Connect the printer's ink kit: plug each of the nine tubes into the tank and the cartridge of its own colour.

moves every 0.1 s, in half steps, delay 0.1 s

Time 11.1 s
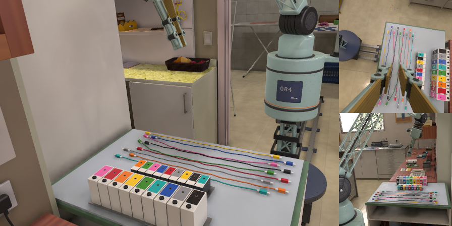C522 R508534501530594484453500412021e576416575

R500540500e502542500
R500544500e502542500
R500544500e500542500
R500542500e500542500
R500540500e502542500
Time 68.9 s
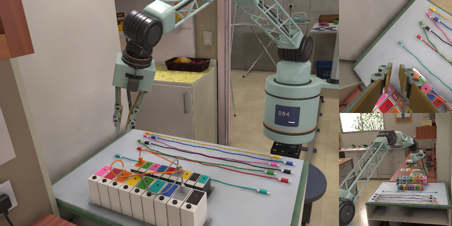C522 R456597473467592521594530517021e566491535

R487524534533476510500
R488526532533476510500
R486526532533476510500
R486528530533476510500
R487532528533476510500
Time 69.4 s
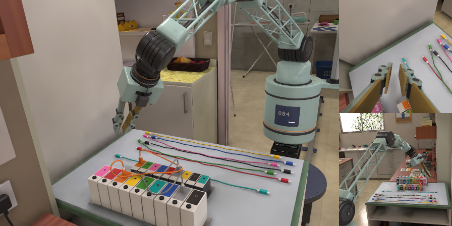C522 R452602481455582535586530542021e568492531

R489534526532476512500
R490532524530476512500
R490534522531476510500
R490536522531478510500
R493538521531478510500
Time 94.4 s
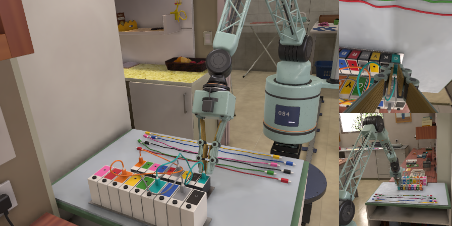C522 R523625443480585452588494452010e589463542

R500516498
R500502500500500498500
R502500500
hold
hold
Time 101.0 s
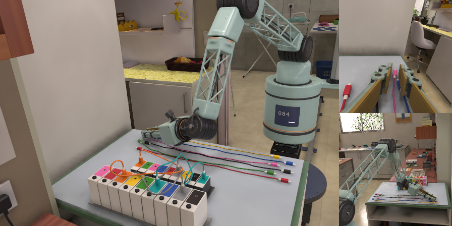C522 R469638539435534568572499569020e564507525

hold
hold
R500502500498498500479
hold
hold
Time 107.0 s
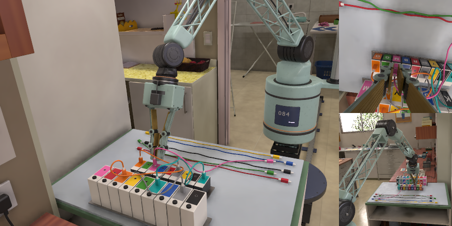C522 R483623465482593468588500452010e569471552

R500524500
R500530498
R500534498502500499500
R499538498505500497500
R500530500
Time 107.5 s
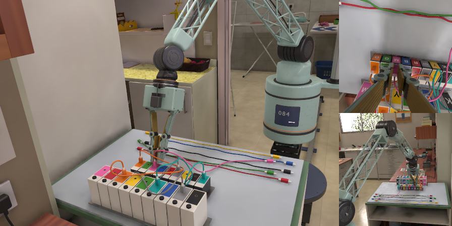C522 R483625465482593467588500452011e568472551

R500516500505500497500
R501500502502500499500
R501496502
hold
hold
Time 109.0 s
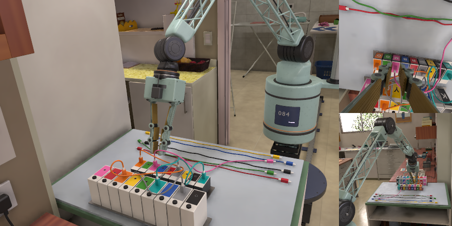C522 R485616468482593468588500452020e571467554

R523402532505506489500
R530410530509512480500
R539428526514516470500
R549448518516520467500
R558462515515520465500
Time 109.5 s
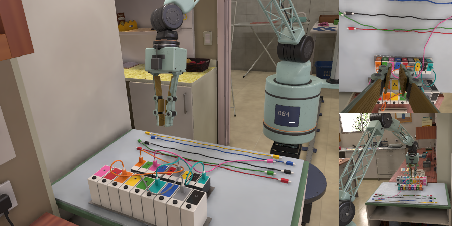C522 R492596475491596474583493445020e579456562

R568478509515520465500
R571496505515520465500
R574506500515520465500
R573512498515520463500
R571518497515520463500
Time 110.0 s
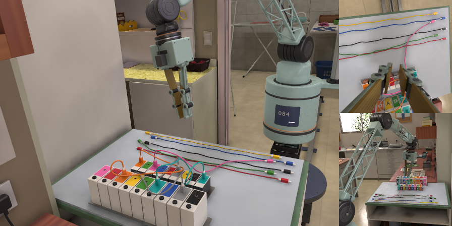C522 R510591478517598486565478427020e578458559

R571520495515520463500
R573518498515518465500
R573518498513520464500
R573516498513520464500
R571518497514520462500
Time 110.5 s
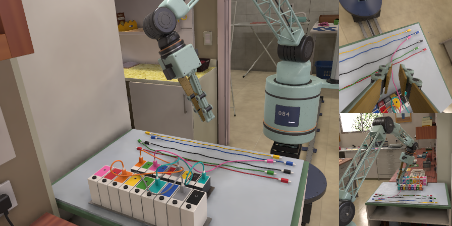C522 R529595478542590493543473414020e574466553

R571518495514520462500
R571520497513520464500
R571524497513520464500
R571528497513520464500
R565536496514520462500
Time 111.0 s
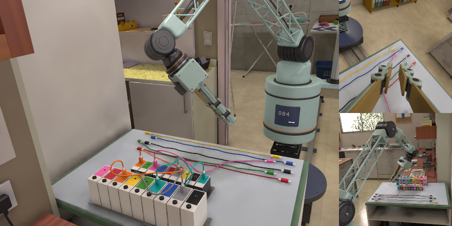C522 R547600477565575493518475405020e569474549

R563538495514522462500
R560544498515522465500
R558544498513520464500
R552550497513520464500
R548556498513522466500
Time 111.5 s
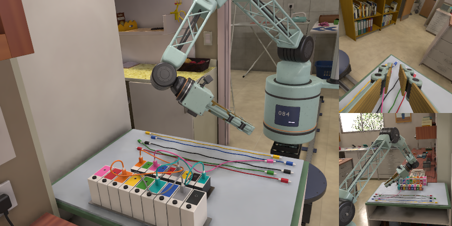C522 R563610476583554488494486401020e562485545

R548560499512520468500
R546562499511518472500
R544566497509514480500
R542558498505508489500
R533546498
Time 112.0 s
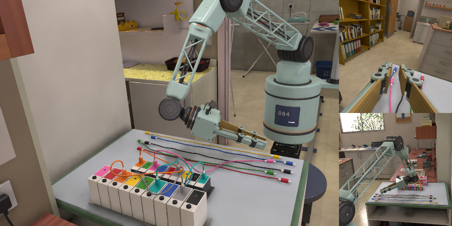C522 R575626476591535479478499403020e554501540

R525534500
R512518501
hold
hold
R500500500
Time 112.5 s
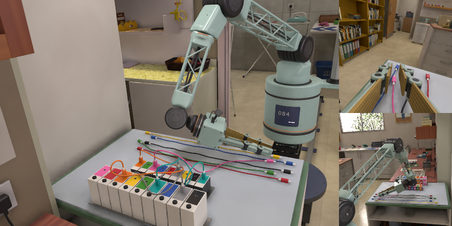C522 R580632476592534478477500403020e553506537

hold
R500510498
R499520496
R499528496
R499526498
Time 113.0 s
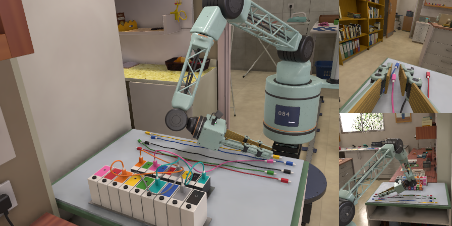C522 R580634475591534479477500403020e553507537

R500522500
R500516500
R500510500
R500504500
hold
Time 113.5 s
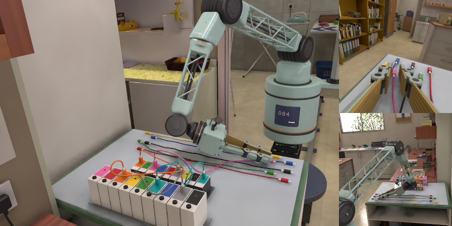C522 R579639475592534479477500403020e552511535

hold
R500500500500502500480
hold
R500500500500500500500
hold
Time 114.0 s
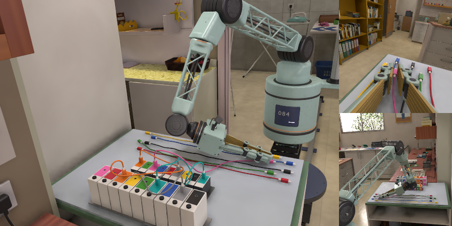C522 R580639475591534478476500403011e551511536

hold
hold
R500492500
R500476500
R500454500500500502500
R500434500499498504500
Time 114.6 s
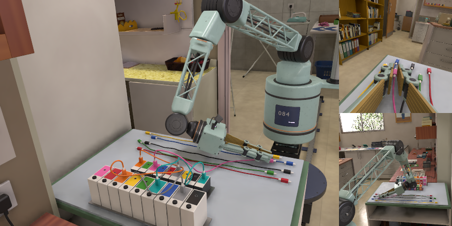C522 R580638475591534478477500403010e552510536

R498416500498494508500
R492402498495488513500
R478400497491484520500
R459410492490480524500
R439428487487480528500
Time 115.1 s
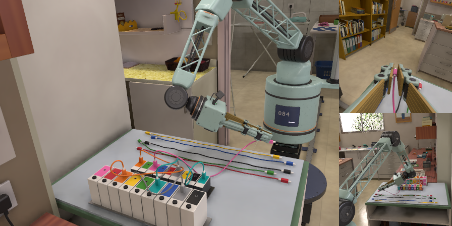C522 R577615475588543482483493402010e561489541

R422452483487478528500
R410468482487480528500
R404480478486480530500
R404484478484480529500
R402488478486482532500
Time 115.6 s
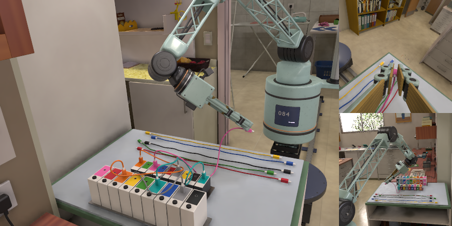C522 R559602471579561491503482402010e565483543

R402488480486482532500
R402488480485482533500
R400488479485482533500
R400488479485480533500
R402488478485480533500
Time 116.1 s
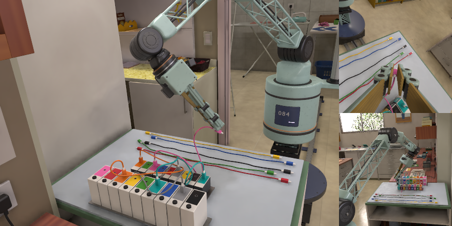C522 R534598466561579495527474407010e564485542

R402488478485480533500
R400488479485480533500
R400488479485482533500
R401488477485482535500
R401486477485480535500
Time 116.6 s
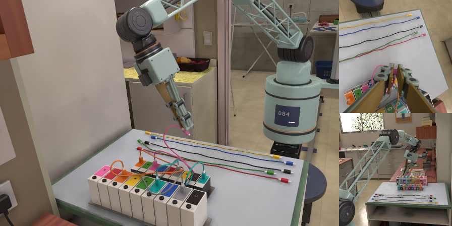C522 R506593460536593493553474419010e562488541

R401486477485480535500
R401488477483480535500
R401488477483482535500
R398488479485482535500
R398488479485480535500
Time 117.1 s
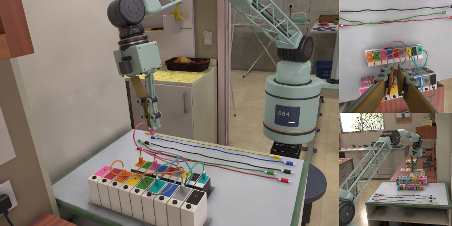C522 R483589454514598486571480433010e560490542

R399488477483480535500
R399494477484482533500
R396512478486484530500
R406542479488488524500
R434574484492494516500
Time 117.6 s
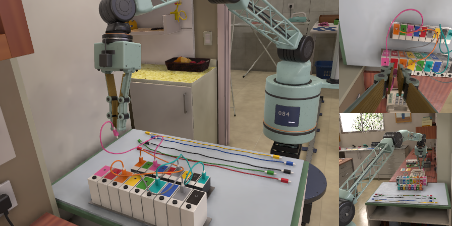C522 R455585448490596474586496450010e555495544

R463586491
R483584496
R494570500
R500556500
R502540500
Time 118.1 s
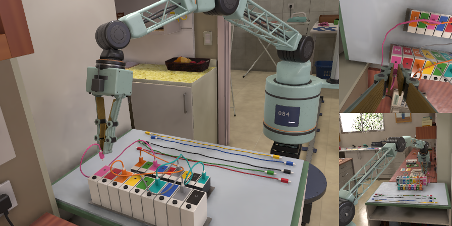C522 R445602446484594471588500452010e550504542

hold
hold
hold
hold
hold
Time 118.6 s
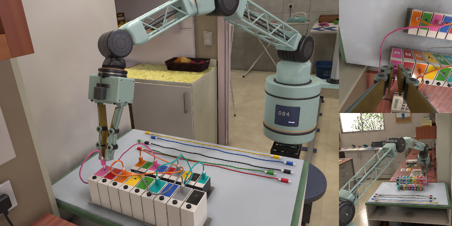C522 R445609446484594470588500452010e550505542

hold
hold
hold
R500508500499500504500
R500514500500500506500
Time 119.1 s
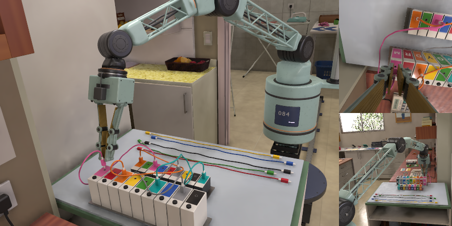C522 R445609446484594470588500452010e550505542

R500518500500500506500
R500516500
R500520500502500500500
R500528500
R498536500505500497500
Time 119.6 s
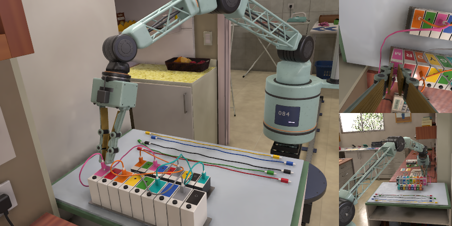C522 R445611446480593470588503452010e551502542

R499544498
R499546498
R499536498
R498518500
R500502500502500499500
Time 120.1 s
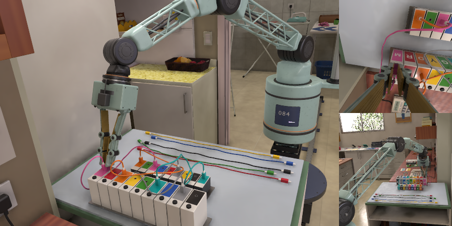C522 R445614446480593470588504452010e551503542

R500498500
hold
hold
R500498502500500500510
hold
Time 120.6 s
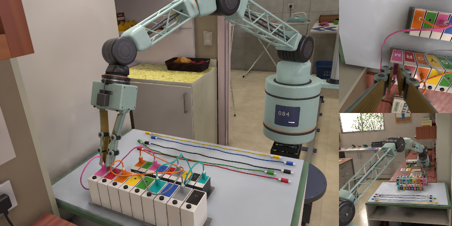C522 R445613446481594471588503452010e551504541

hold
hold
R500500500
R503486503
R508468510
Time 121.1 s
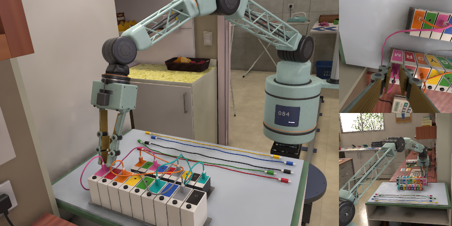C522 R445613446480594471588503452020e551504542

R512444517
R516432527
R521422540506496500500
R527424556512492501500
R527444558522486503500
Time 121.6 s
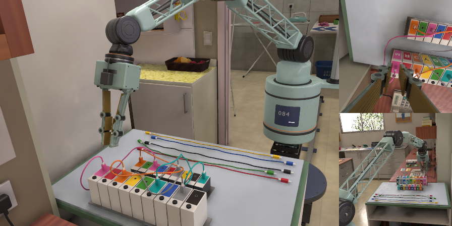C522 R449597453480594472588505454020e555491547

R523468555530480505500
R519492548533478506500
R519498548535478507500
R519502548535478509500
R517510548535478509500
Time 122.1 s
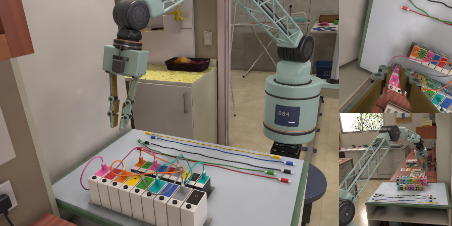C522 R455590467477597491594520473020e562481548

R517514548535478509500
R515514547535478507500
R515516547535478507500
R517516548535478509500
R517514548535478509500
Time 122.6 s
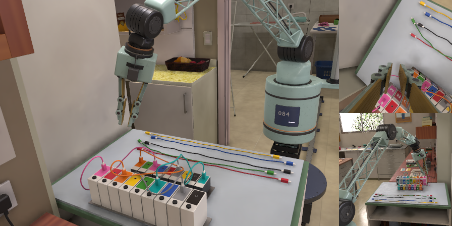C522 R458594479470595511595530497020e567478545

R517512548535478509500
R516516545535480509500
R517516546535480509500
R516520545535478509500
R516522545535478509500
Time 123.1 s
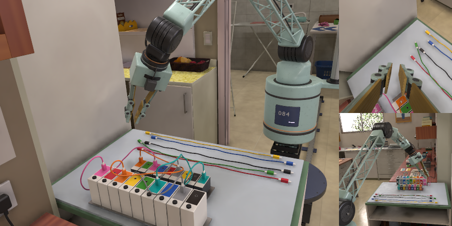C522 R463598493457585531589535528020e574475542

R514522543534478511500
R512524542534478511500
R515528541535478509500
R514532536535480509500
R512534536533480508500
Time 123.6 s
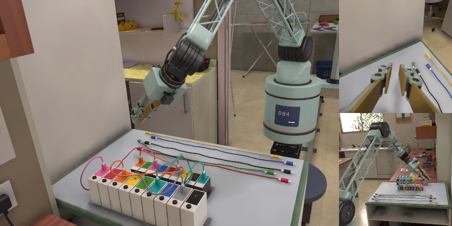C522 R466603503444572542579531553020e579474538

R512536534533478508500
R512538534533478508500
R511540530533478508500
R509542529533480508500
R510542527533480510500
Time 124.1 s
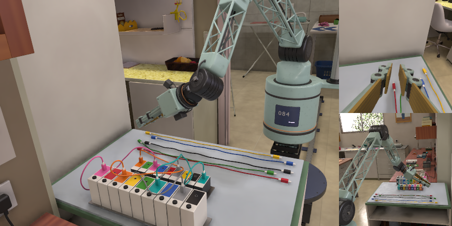C522 R469613513429552547562516577020e580479532

R510546527531480510500
R510548527529482507500
R509552529521488505500
R509552529512492503500
R510546527506498501500
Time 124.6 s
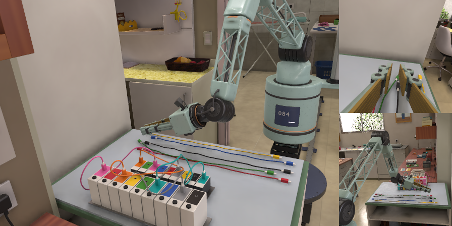C522 R471626520418536545548501587020e577490525

R508534518502500500500
R504522509
hold
hold
hold
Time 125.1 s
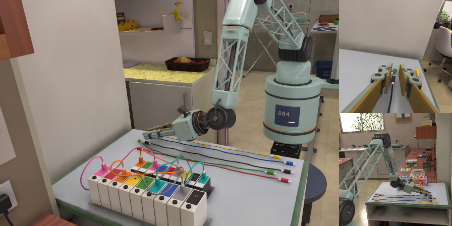C522 R472632523417534545548500588020e574496524

R500512500
R500524500
R500530500
R500526500
R500522498
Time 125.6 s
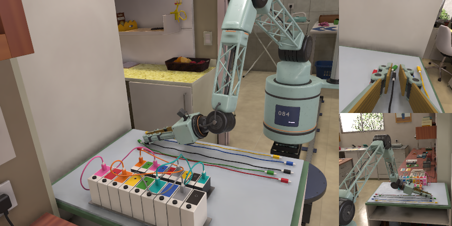C522 R472636523418535545548500588020e573498522

R500518498500500500500
hold
R500504500500500500500
hold
hold
R500502500500500500480
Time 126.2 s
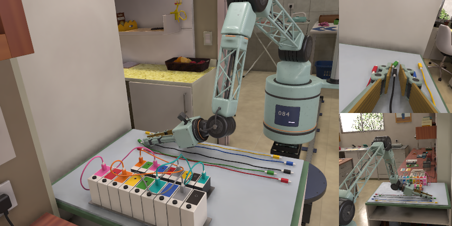C522 R472639523418534545548500588020e572502521

hold
hold
hold
hold
hold
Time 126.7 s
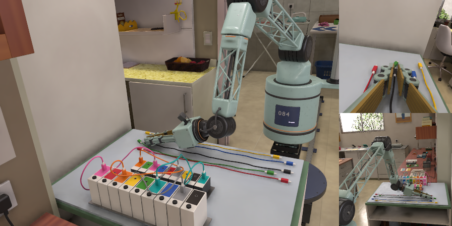C522 R473639523418534545548500588010e572502521

R498498500
R498484500
R500464500
R502440500499502498500
R500424500495504497500
R500412498487512495500
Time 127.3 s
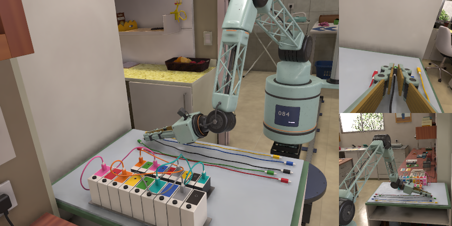C522 R472632523418534545548500588010e574496523

R502406490479518495500
R510410478473522491500
R513424464471522491500
R517442449469522490500
R522454437469522492500
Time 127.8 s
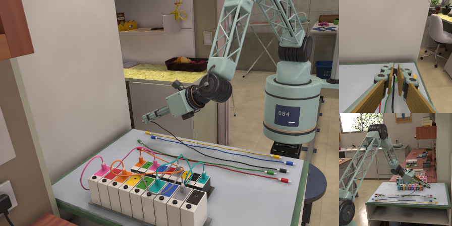C522 R474612520426546548559511580010e582476533

R524466430471522493500
R525478424471520493500
R525486424469520492500
R527486424469522492500
R528484422467522492500
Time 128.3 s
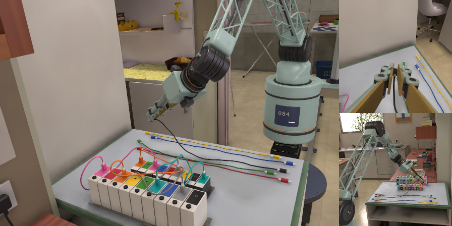C522 R480602503440564547575525561010e587472533

R526486422467520490500
R527486424467520490500
R525488424469520490500
R525486424469522492500
R526486422467522492500
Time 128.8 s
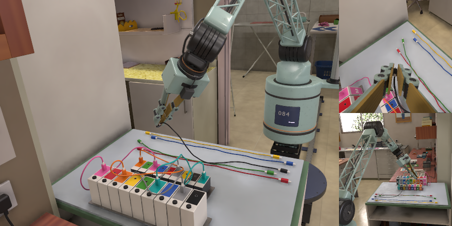C522 R488597482454581538587532537010e589472532

R527486424467522492500
R527486424467522490500
R525488426467520490500
R525488426467520490500
R527488424467522492500
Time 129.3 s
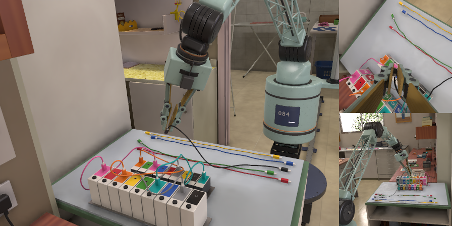C522 R496593459468593520595531507010e589473531

R525486424467522492500
R527488424467522490500
R525488424466522489500
R525488424465522491500
R527486424467522492500
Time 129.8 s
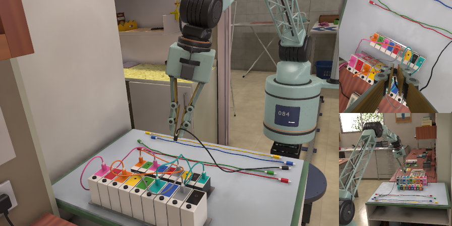C522 R503588439477597499595522479010e590473530

R527486424467520492500
R528492422467520490500
R529508418467520490500
R529530417471518493500
R523562434481512495500
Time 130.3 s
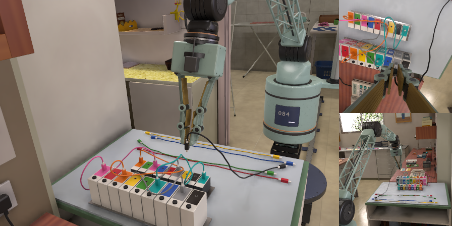C522 R511585418483596477590506457010e592472529

R514582460
R504586483494502500500
R500576498
R501560504
R501546504
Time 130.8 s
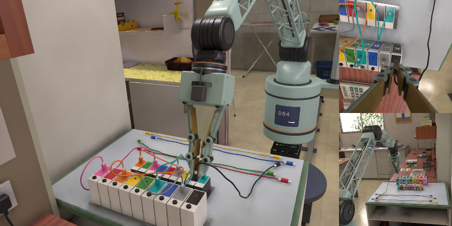C522 R514601407483594469588500452010e591479524

R499526504
R500510502
hold
hold
hold
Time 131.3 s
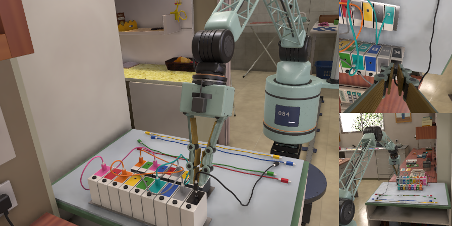C522 R514609408483593469588500452010e590481523

hold
hold
R498506500
R498512500
R498516500498500500500
R500516500
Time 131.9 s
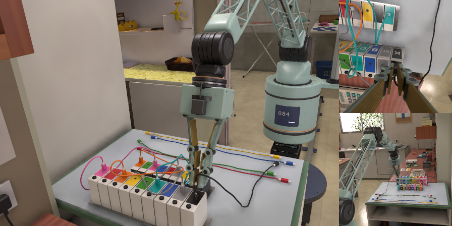C522 R514611408483594469588500452010e589482522

R500518500500500498500
R500524498
R498530500
R498532500504500499500
R498532500
